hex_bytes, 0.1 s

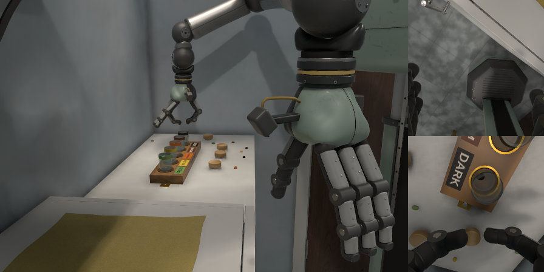R -77 274 1257, -3 100 4, -94 -1 -35, 16, tips 0 -18 128, 23 101 130, 0 16 130, -23 97 134. L 129 190 391, 0 100 0, -41 0 91, 126, tips 0 76 145, 23 -74 147, 0 -74 147, -23 -74 147. Base. Camera 360, 0 25 97, 100 2 0

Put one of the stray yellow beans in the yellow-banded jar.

7057A38307FC7C789ADE1800800800800800800800800800800800800800800800800800800000800800800800800800800800800800800800800800800
